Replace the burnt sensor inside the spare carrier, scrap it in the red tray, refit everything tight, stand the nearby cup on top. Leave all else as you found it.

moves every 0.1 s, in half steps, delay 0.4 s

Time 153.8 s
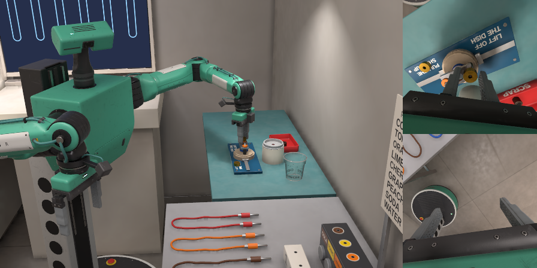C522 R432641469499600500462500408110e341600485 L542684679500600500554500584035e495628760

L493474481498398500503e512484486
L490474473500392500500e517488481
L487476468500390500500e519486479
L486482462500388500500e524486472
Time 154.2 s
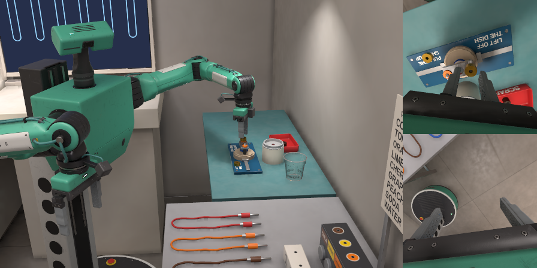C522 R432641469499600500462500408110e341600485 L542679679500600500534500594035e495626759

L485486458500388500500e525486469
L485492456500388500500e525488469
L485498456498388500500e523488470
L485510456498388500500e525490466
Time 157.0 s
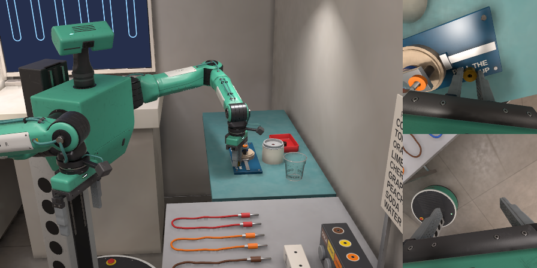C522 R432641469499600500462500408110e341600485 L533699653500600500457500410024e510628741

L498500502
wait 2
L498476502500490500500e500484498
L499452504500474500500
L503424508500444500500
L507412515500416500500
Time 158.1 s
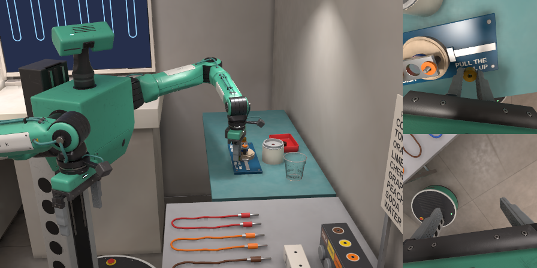C522 R432641468499600500462500408110e341600485 L534690653500600500476500403023e509624742

L520492535500394500500e487498518
L520504533500392500500e487496518
L517512528500394498500e490502514
L511516520500400500500e495504507
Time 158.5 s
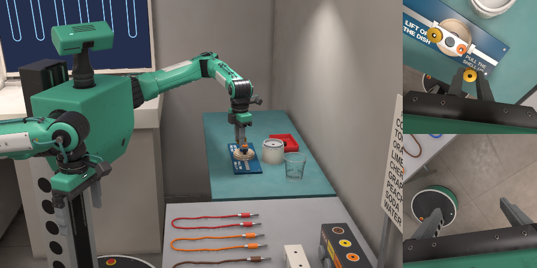C522 R432641468499600500462500408110e341600485 L537677658500600500549500413023e506619746

L506516511500422500500
L501512506500446500500
L499506504500472498500
L498500502
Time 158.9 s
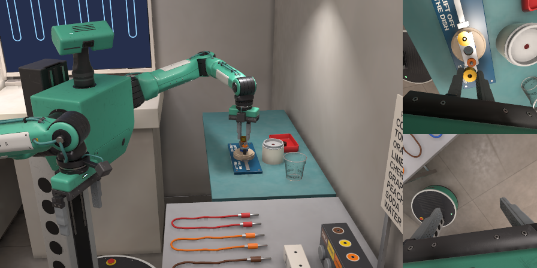C522 R432641469499600500462500408110e341600485 L541677665500600500596500472023e503619750

hold
L498498500500500500500
hold
hold
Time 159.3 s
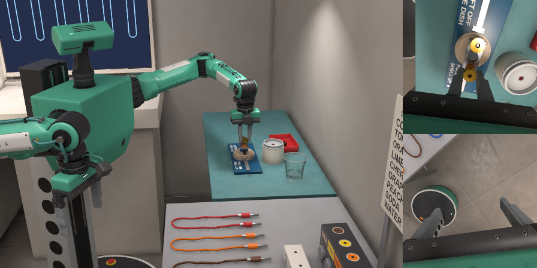C522 R432641469499600500462500408110e341600485 L542680666500600500599500514023e503620750

L498502502
L498506500
L498510500
L500510500
L500508502
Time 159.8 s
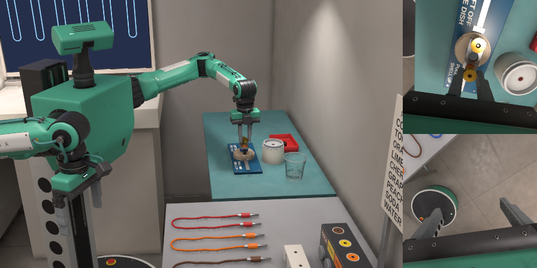C522 R432641469499600500462500408110e341600485 L542680666500600500599500514023e503620750

L498506502
L498506502
hold
hold
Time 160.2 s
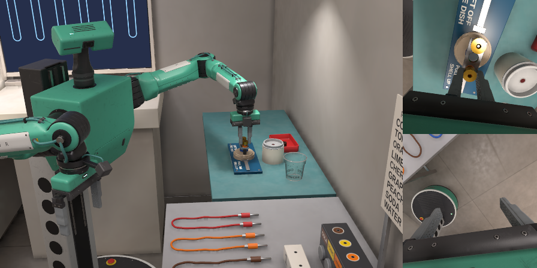C522 R432641469499600500462500408110e341600485 L542682666500600500599500514023e503621750

L498500500500546500500
L498500500500590500500e502500498
L498500500500612500500
L498502500500614500500
L498502500500614500500e503502495
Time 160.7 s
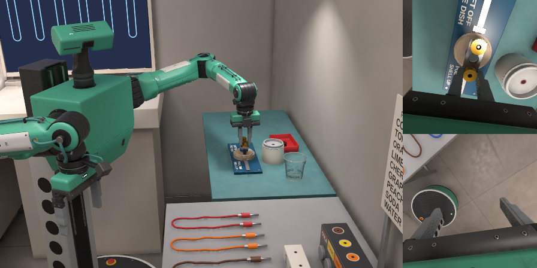C522 R432641469499600500462500408110e341600485 L542683666500600500599500514023e503621750

L498502500500614500500
L498502500500614500500
L500502500500614500500e505502493
L500502500500612500500
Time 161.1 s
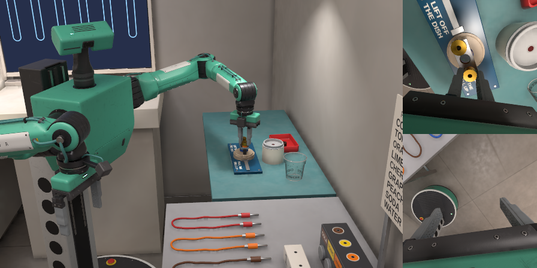C522 R432641469499600500462500408110e341600485 L542683666500600500584500445023e503622750

L500502500500614500500
L500502500502614500500e504504497
L500502500502614498500
L500502500500614498500e500498500
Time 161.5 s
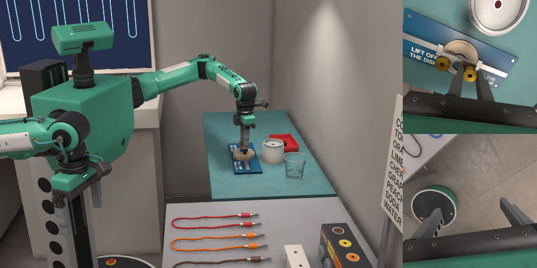C522 R432641469499600500462500408110e341600485 L542683666500600500517500401023e503622750

L500502500500614500500
L500502500500614500500
L498502500500614500500
L498502500500614498500e500500500
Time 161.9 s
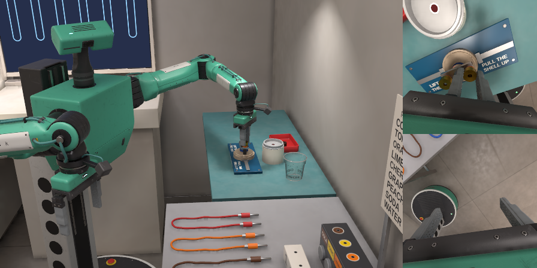C522 R432641469499600500462500408110e341600485 L542683667500600500439500421023e503623750

L498502500500614500500
L498502500500612500500
L498502500500612500500e502502498
L498502500500614500500
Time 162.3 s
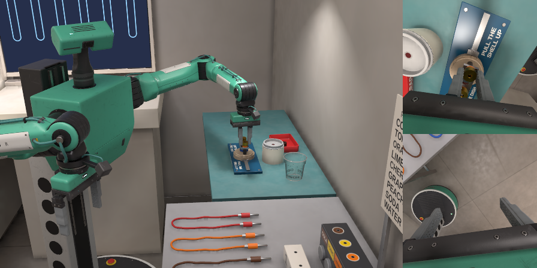C522 R432641469499600500462500408110e341600485 L542683667500600501400500491023e503624750

L498502500500614500500
L498502500500614500500e503502495
L498502500500614500500
L498502500500614500500
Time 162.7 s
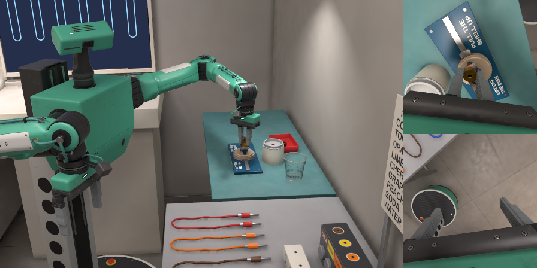C522 R432641469499600500462500408110e341600485 L542683667500600500425500566023e503624750

L498502500500614500500e502502498
L498502500500614500500
L498502500500606500500
L498502500500568498500
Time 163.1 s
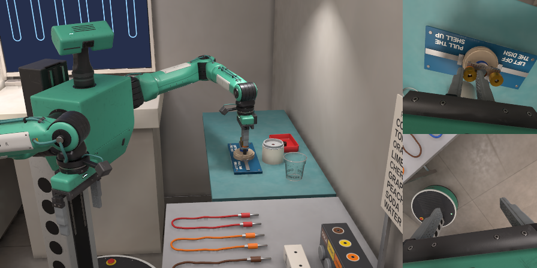C522 R432641469499600500462500408110e341600485 L542683666500600500498500600023e503624750

hold
L498502500500504500500
hold
hold
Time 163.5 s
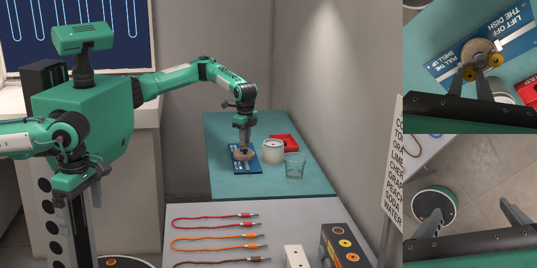C522 R432641469499600500462500408110e341600485 L542683666500600500570500571023e503625751

L498498502500500500500
hold
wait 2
L498500500500452500510
L498502500500406500509
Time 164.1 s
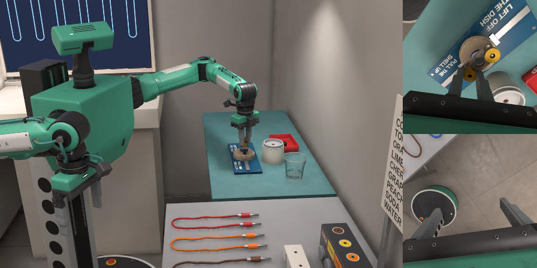C522 R432641469499600500462500408110e341600485 L542683666500600500579500562023e503625751

L498502500500386500500e503498495
L498500502500386500500
L498498502500384500500
L498498502500384500500e502496498
L500498500500384500500
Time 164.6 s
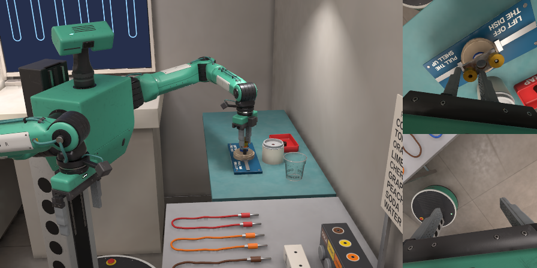C522 R432641469499600500462500408110e341600485 L542683666500600500555500584032e503626751

L500498500500384500500
L498500502500384500500e502496498
L498498502500386500500
L498498500500386498500
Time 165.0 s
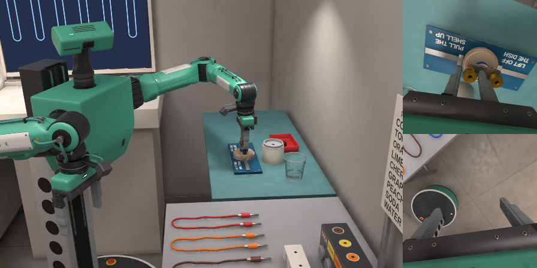C522 R432641469499600500462500408110e341600485 L542683666500600500475500597032e503625751

L498498500500386500500e502496498
L498498502498384500500
L498498502498384500500
L498500502500384500500e502496498
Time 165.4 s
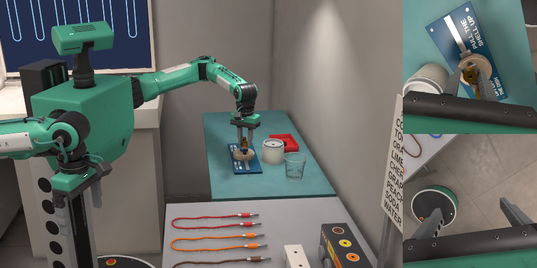C522 R432641469499600500462500408110e341600485 L542683666500600500411500546032e503624750

L498500502500384500500
L498498500500386500500
L498498500500386500500
L498498502500384500500e502496498
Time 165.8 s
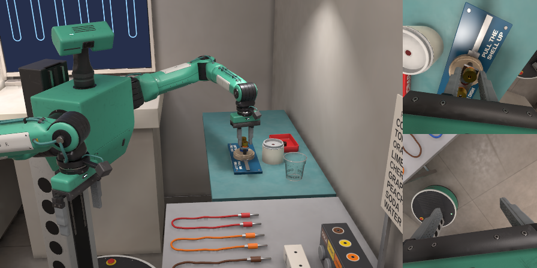C522 R432641469499600500462500408110e341600485 L542683666500600500406500465032e503624751

L498500502498384500500
L498500502498386500500
L498498502498386500500e501494496
L498498502500384500500
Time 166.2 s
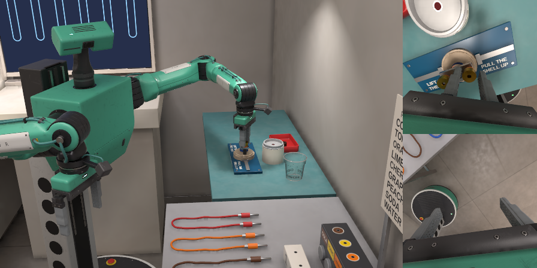C522 R432641469499600500462500408110e341600485 L542683666500600500463500407032e503624750

L500498500500384500500
L498500500500384500500
L498500502500400500481e500494500
L498498502500478500500
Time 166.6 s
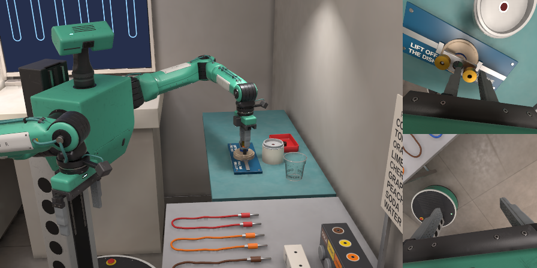C522 R432641469499600500462500408110e341600485 L542684666499600500544500410032e503623750

L498498500500562498500
L498498500500606498500
L498498500500616500500e503500495
L498498500500616500500
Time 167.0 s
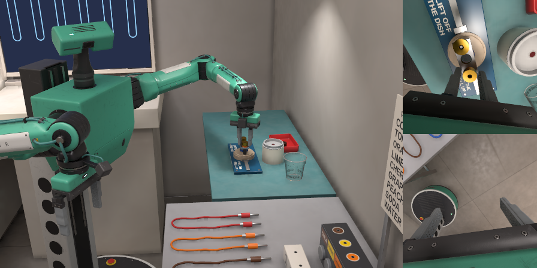C522 R432641469499600500462500408110e341600485 L542684666499600500595501469024e503623750

L500498500500616500500
L500498500500616500500e503500495
L500498500500616500500
L500498500500616500500
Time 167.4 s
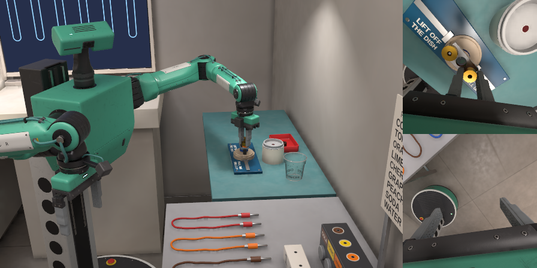C522 R432641469499600500462500408110e341600485 L542684666500600500561500421023e503623750

L500498500500616500500e503500495
L500498500500614500500
L500498500500614500500
L500498500500616498500
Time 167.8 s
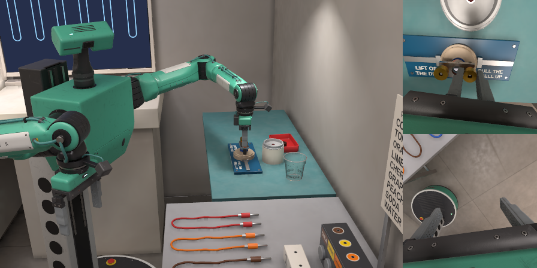C522 R432641469499600500462500408110e341600485 L542684666500600500482500402023e503623750

L500498500500616498500e502498498
L500498500500616500500
L498498498500616498500
L498498498500616498500
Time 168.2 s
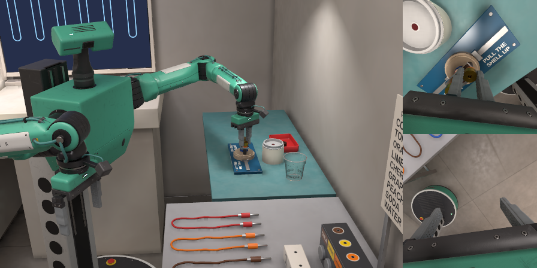C522 R432641469499600500462500408110e341600485 L542684667499600500415499447023e503624750

L498498498500616500500e502496498
L498498498500616500500
L498498498500614498500
L498498500500614500500
